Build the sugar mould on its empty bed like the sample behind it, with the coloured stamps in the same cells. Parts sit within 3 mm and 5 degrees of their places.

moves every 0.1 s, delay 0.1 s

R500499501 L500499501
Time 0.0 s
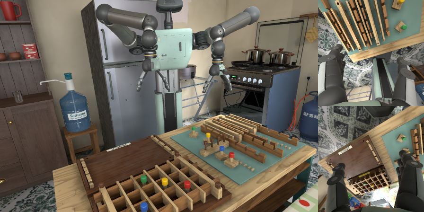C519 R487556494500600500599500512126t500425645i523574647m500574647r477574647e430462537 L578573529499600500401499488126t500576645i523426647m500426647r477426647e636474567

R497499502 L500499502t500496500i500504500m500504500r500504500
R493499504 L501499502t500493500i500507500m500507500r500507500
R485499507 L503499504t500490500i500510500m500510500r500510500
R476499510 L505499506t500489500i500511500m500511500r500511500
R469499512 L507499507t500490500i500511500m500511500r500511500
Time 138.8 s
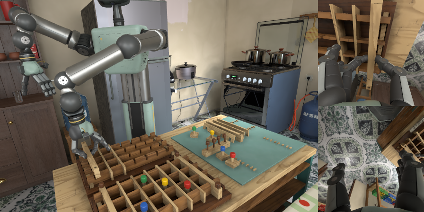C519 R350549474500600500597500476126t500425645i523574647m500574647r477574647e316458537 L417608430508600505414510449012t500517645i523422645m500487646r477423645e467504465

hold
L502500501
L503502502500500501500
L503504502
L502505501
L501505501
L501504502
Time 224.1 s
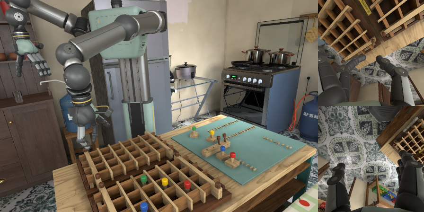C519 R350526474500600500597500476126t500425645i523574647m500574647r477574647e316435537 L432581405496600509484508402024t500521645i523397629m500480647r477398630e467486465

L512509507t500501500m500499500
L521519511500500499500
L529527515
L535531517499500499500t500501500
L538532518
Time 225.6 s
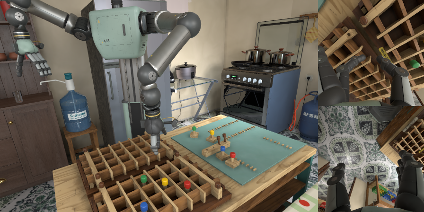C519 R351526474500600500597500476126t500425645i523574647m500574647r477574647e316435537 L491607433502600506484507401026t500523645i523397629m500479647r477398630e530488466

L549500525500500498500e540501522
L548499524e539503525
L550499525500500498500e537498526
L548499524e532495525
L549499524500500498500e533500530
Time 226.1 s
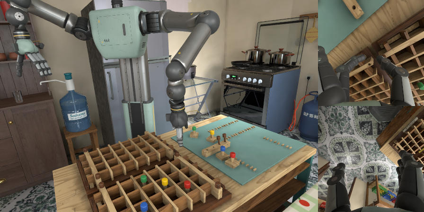C519 R351526474500600500597500476126t500425645i523574647m500574647r477574647e316435537 L518607445505600506484506401026t500523645i523397629m500479647r477398630e552486478

L548498523499500498500e532501533
L548500525e529498533
L549499525500500498500
L549499525500500498500
L548499525500500498500
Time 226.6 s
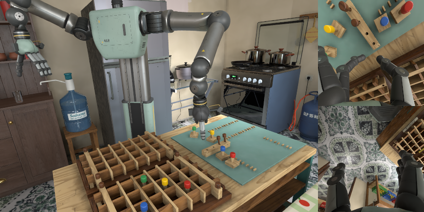C519 R351526474500600500597500476126t500425645i523574647m500574647r477574647e316435537 L545607458509600505485506401026t500523645i523397629m500479647r477398630e570485497

L548500525500500498500
L545501524499500497500
L540503521
L532504517
L521506511
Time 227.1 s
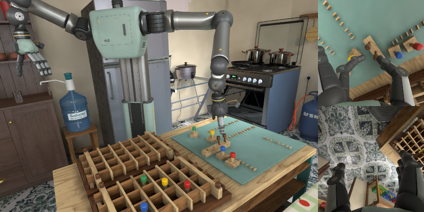C519 R351526474500600500597500476126t500425645i523574647m500574647r477574647e316435537 L569608469512599504485505401026t500523645i523397629m500479647r477398630e579483514

L510506506
L503503503
L500500501
R499499502
hold
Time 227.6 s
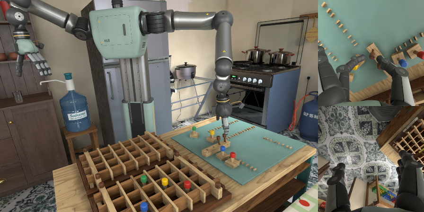C519 R351526474500600500597500476126t500425645i523574647m500574647r477574647e316435536 L573611471512599504485505401026t500523645i523397629m500479647r477398630e580483516

hold
L497501501
L495504500501499500500
L496506500
L499507500
L500508501
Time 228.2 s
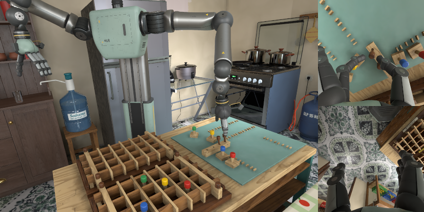C519 R351526474500600500597500476126t500425645i523574647m500574647r477574647e316435537 L572613471512599505486506401026t500523645i523397629m500479647r477398630e579484514

L499507501
L499505502
L499502501
hold
hold
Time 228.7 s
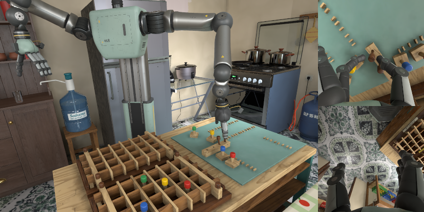C519 R351526474500600500597500476126t500425645i523574647m500574647r477574647e316435537 L572616471512599505486507401026t500523645i523397629m500479647r477398630e578485511

L500499501
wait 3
Lt500496500m500504500
Lt500495500m500506500
L499499501t500495500
Lt500495500m500506500
Lt500495500m500506500
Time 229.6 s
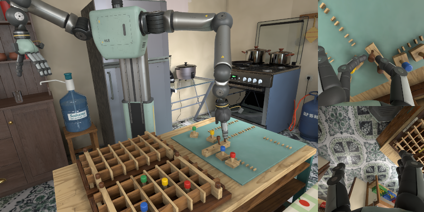C519 R351526474500600500597500476126t500425645i523574647m500574647r477574647e316435537 L572616471512599505486506401019t500520645i523397629m500483647r477398630e578485511

Lt500495500m500506500
Lt500492497i500502502m500513495r500501500
Lt500484493i500505505m500525487r500504503
Lt500478488i500506505m500534479r500506505
Li500507505r500506505
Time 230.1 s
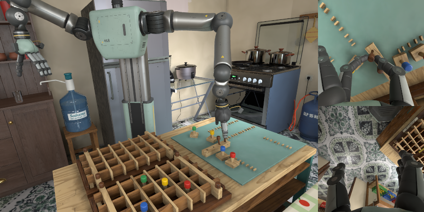C519 R351526474500600500597500476126t500425645i523574647m500574647r477574647e316435537 L572616471512599505486506401011t500516645i523400632m500487647r477403634e578485511

L499495501t500477488i500506505m500534479r500505504
L499488502t500477489i500507505r500504503
L499477502i500507504
L498464503i500507504
L491459504i500507504r500502501
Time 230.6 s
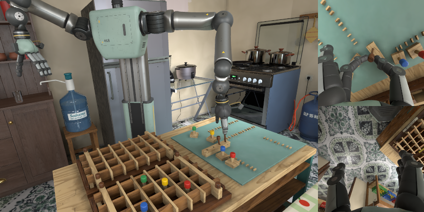C519 R351526473500600500597500476126t500425645i523574647m500574647r477574647e316435537 L572609471512599505486506401010t500515644i523411639m500487647r477410639e579483515

L480464507i500507504
L466476510501500501500
L453488512501500502500i500506503r500503501
L447496514501500502500i500505502r500504502
L444499515501500502500r500505503
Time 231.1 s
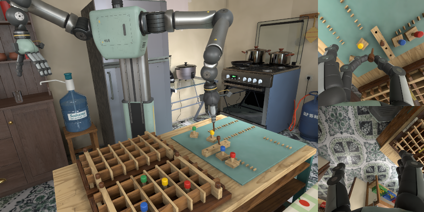C519 R351526474500600500597500476126t500425645i523574647m500574647r477574647e316435537 L556596476510599505485506401010t500515644i523419644m500487647r477413641e582480522

L445500516501500502500r500506503
L446500515501500502500
L445499515500500502500
L445499515500500502500r500503501e482507464
L446499515501500502500e478506460
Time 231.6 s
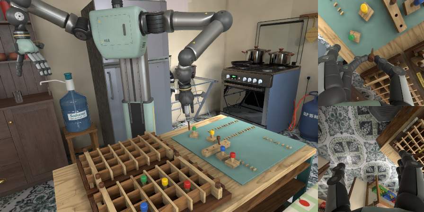C519 R351526474500600500597500476126t500425645i523574647m500574647r477574647e316435537 L526596484507600506485507401010t500515644i523422645m500487647r477420644e577483509

L446499514501500502500e473508458
L445500515501500502500
L445499515500500502500
L445499515500500503500
L446501515501500503500e456513463
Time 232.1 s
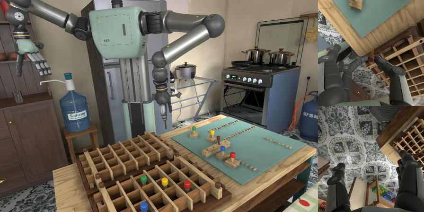C519 R351526474500600500597500476126t500425645i523574647m500574647r477574647e316435537 L496596492504600507485508401010t500515644i523422645m500487647r477422645e561489487

L451502513501499503500
L457504511
L470506508500500501500
L482508506
L492506503
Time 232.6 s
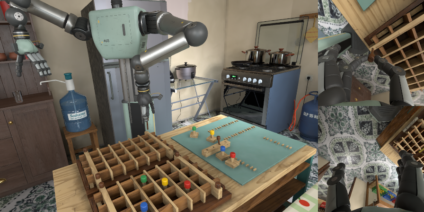C519 R350526474500600500597500476126t500425645i523574647m500574647r477574647e316435537 L474598497501600509485509402010t500515644i523422645m500487647r477422645e539497472

hold
hold
hold
hold
hold
hold
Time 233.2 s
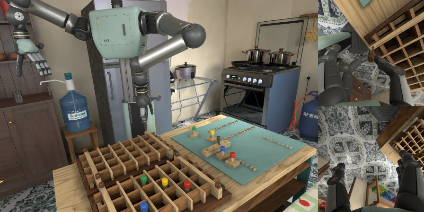C519 R351526474500600500597500476126t500425645i523574647m500574647r477574647e316435537 L473600497500600509485509402010t500515644i523422645m500487647r477422645e536498471

L502500500
hold
hold
hold
L500500501
L500502501500500499500
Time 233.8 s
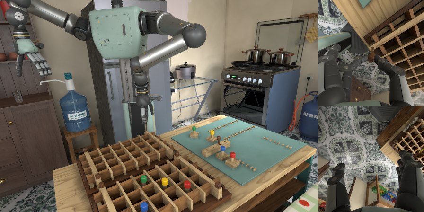C519 R351526474500600500597500476126t500425645i523574647m500574647r477574647e316435537 L473600497500600509485509402010t500515644i523422645m500487647r477422645e537498471

L500504502500500498500
L500503502
L500502501
L501502501
L501503501
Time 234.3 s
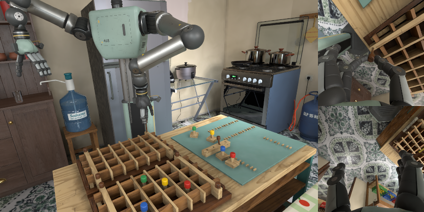C519 R351526474500600500597500476126t500425645i523574647m500574647r477574647e316435537 L473601497502600509485509402010t500515644i523422645m500487647r477422645e535500470

hold
L500502501
L500503501
L500504501
L501504501
